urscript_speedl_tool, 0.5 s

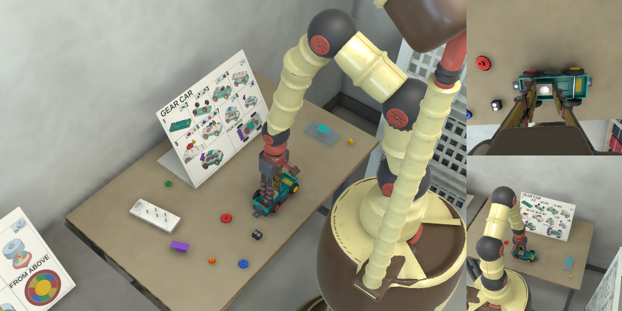R 109 1393 1066, 0 100 0, 66 0 75, 35. Base. Camera 1446, -1 75 66, 100 1 0

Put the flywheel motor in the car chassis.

speedl(in_tool([0.000, -0.001, 0.001, 0.00, 0.00, 0.00]), a=5)
rq_move(159)
set_base([0.000, 0.000, 0.000])
